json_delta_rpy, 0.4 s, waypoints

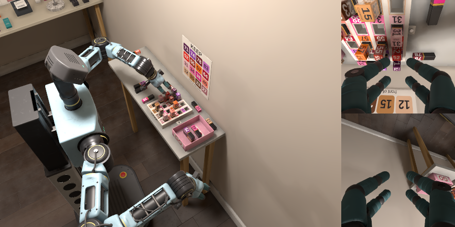R 373 -432 186, 41 22 -88, -48 88 0, 27, tips 19 -22 131, 19 21 131, -19 21 131, -19 -21 131. L 495 159 121, 46 3 -89, -11 99 -3, 26, tips 19 21 131, 19 -21 131, -19 -21 131, -19 21 131. Base. Camera 123 -836 1228, 23 58 -78, 91 -42 -4

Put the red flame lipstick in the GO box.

{"right": {"position": {"x": -0.1, "y": -0.2, "z": -0.1}, "thumb": {"thumb_x": 0.0, "thumb_y": 0.0, "thumb_z": -0.4}, "index": {"index_x": 0.0, "index_y": -0.1, "index_z": 0.1}, "middle": {"middle_x": 0.0, "middle_y": -0.1, "middle_z": 0.1}, "ring": {"ring_x": 0.0, "ring_y": 0.1, "ring_z": 0.1}}, "left": {"position": {"x": 0.8, "y": 161.0, "z": -7.1}, "rotation": {"roll": 0.7, "pitch": 0.2, "yaw": 0.6}, "thumb": {"thumb_x": 0.0, "thumb_y": 0.1, "thumb_z": 0.0}, "index": {"index_x": 0.0, "index_y": 0.8, "index_z": -0.1}, "middle": {"middle_x": 0.0, "middle_y": -0.1, "middle_z": -0.1}, "ring": {"ring_x": 0.0, "ring_y": 0.1, "ring_z": -0.1}}}
